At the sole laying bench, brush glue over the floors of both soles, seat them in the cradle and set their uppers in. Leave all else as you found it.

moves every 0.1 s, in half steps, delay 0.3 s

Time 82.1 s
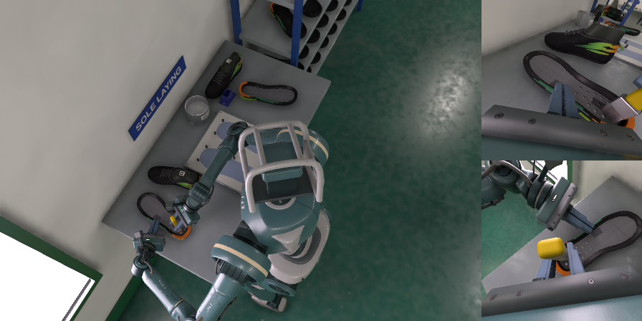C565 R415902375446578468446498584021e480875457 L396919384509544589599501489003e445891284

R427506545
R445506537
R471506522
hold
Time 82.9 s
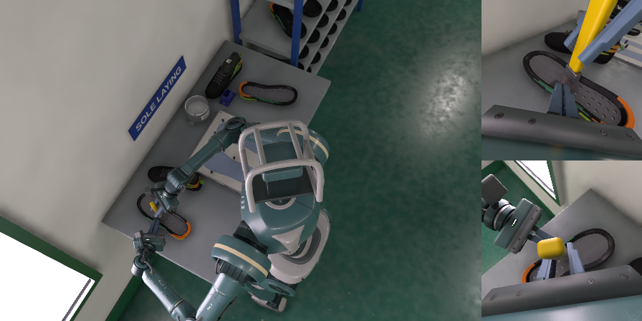C565 R396902386446578468446498584021e477870458 L396919384509544589599501489003e445891284

R463508513
R467508512
R493508504
R517508496
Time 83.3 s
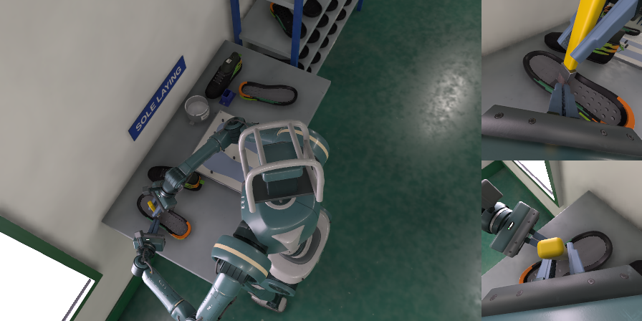C565 R392902387446578468446498584021e475869456 L396919384509544589599501489003e445891284

R509508499
R487508509
R477508520
R479506526
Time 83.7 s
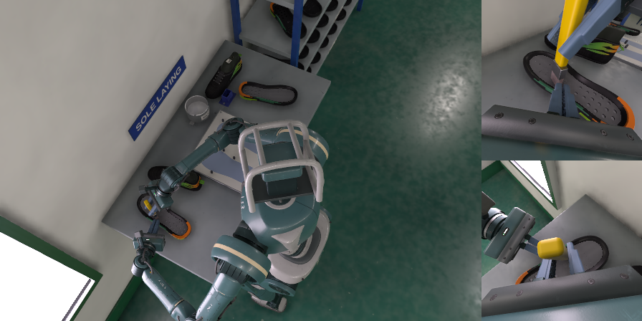C565 R391902388445577468446497584021e475869456 L395919385509544589599501489003e445891284

R489506519
R495506511
hold
hold
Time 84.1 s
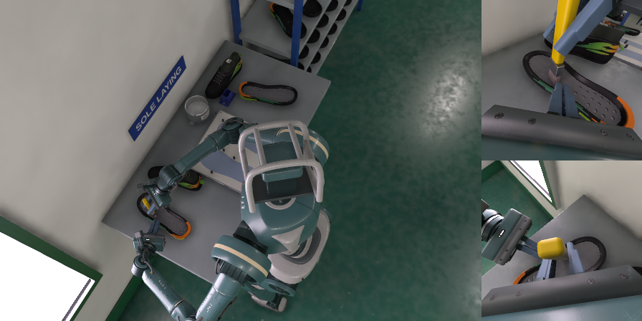C565 R388902391446578468446498584021e475868457 L396919384510544589599501489003e445891284

R498486504 L501502494
R498462504 L502484492
R498426501 L499456488
R498408501 L499434488
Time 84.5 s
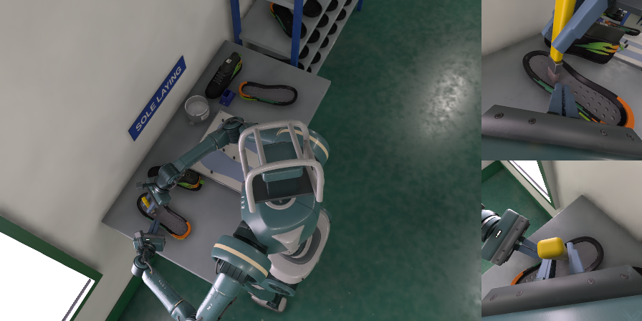C565 R387902392446578468446498584021e475868457 L396919384510544589599501489003e445891284

R500416500 L499436491
R500442500 L499454496
R500468500 L499476498
hold
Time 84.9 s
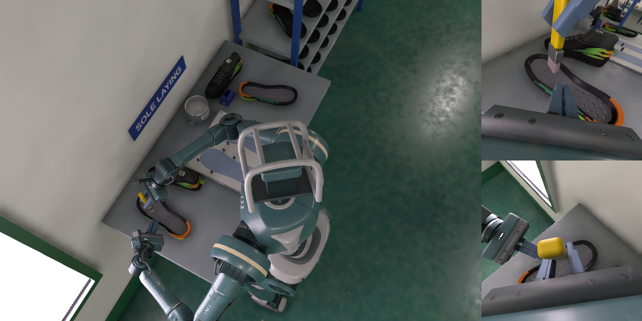C565 R387887392446578468446497584021e472860458 L396910382510546588599500489003e442887280

hold
hold
hold
hold
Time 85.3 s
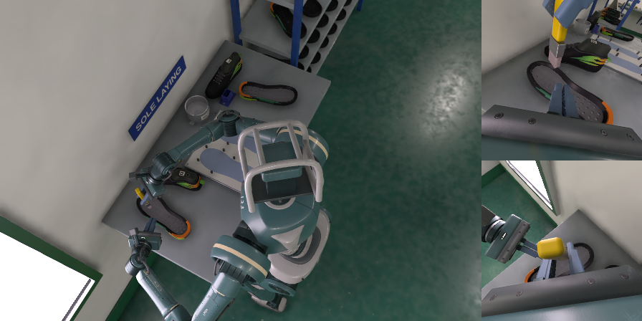C565 R387881392446578468446497584021e471858458 L395906382510546588599500489003e441885279

R499502498
hold
hold
hold
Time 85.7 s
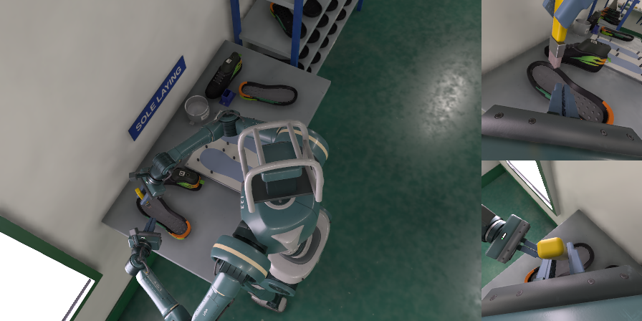C565 R387881392446578468446497584021e471858458 L395906382510546588599500489003e442885279

B500499501
B498496502
B496491505
B493486508
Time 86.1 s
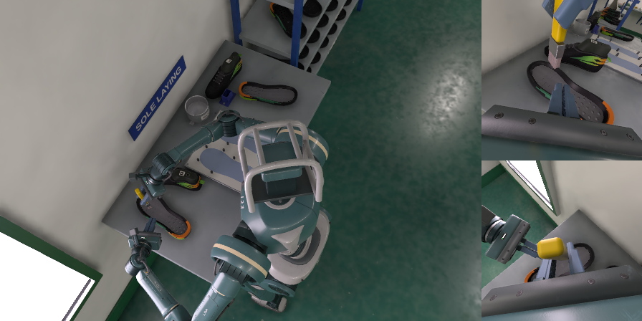C565 R387881391446578468446497584021e471858458 L395906382510546588599500489003e442885279

B491482510
B490478512
B488474515
L501500502 B487470517
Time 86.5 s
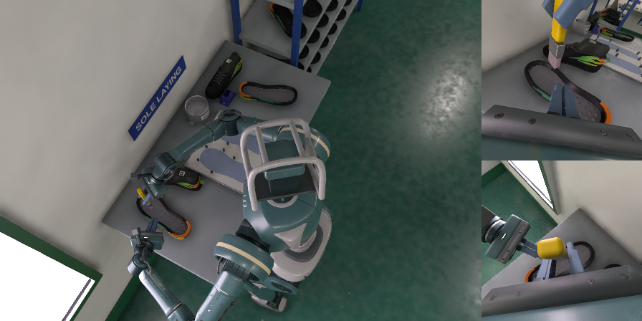C565 R390881392447578467445497583021e474858460 L399906382508546589600500490003e448885281

B485467519
B484464520
B483462521
B482461522
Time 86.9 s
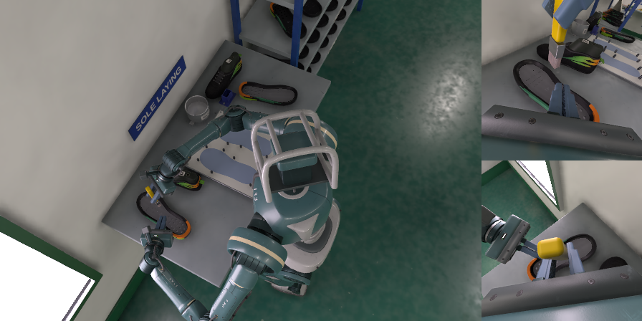C565 R401881394449578465440497580021e480858466 L410906385504546589600500496003e463885286

B482461522
B482460522
B483461522
B483462522
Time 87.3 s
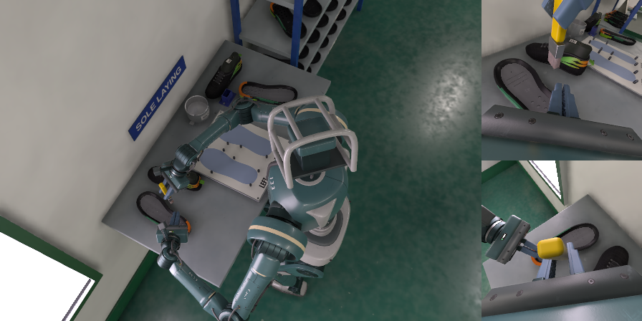C565 R412881397451578462436497577021e487858474 L421906389499546589600500501003e482885293

B484464521
B485466519
B486468518
B487472516
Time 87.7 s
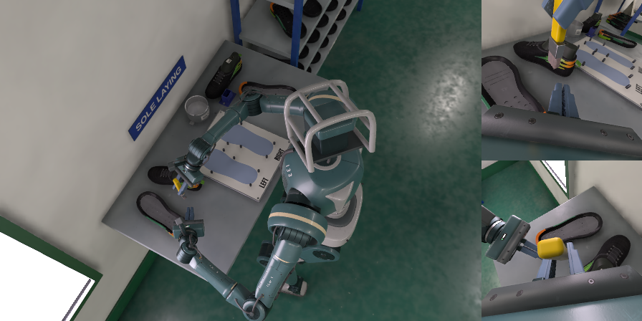C565 R424881401453578459431497573021e494858483 L434906393493546589600500508003e500885302

B488475514
B490479511
B493484509
B495489507
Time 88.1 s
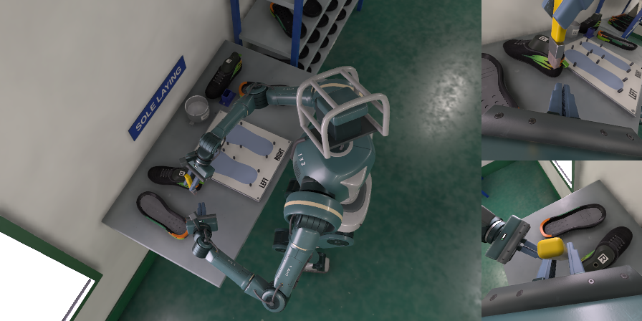C565 R434881405456578456427497569021e499858490 L445906398488546588599500513003e514885309

B497493504
hold
hold
hold
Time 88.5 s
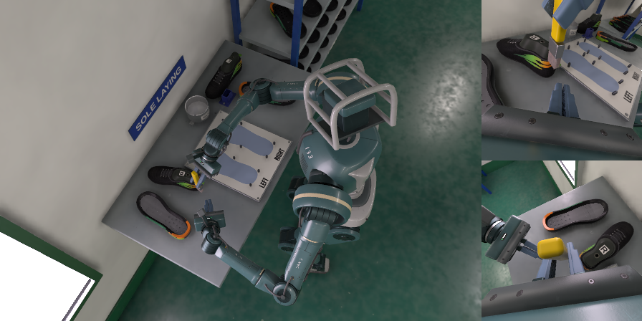C565 R438881407456578455426497567021e502858493 L448906400486546588599500515003e520885312

hold
hold
R511500519500508500500 L491500497496494498540
R521502541500516500500 L477502491491488497540
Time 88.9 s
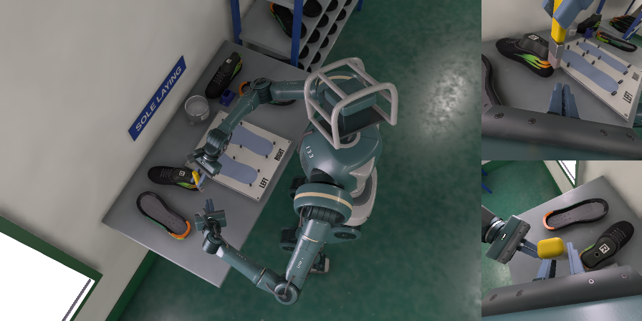C565 R438881407457578455426497567021e502858493 L449906400487546588599500515003e520885312

R533502570500526500500 L464502486487480495540
R539502587501534497500 L454502483484474494540
R542502597501538497500 L449502482483470492540
R540504598501540497500 L449502482482470491540
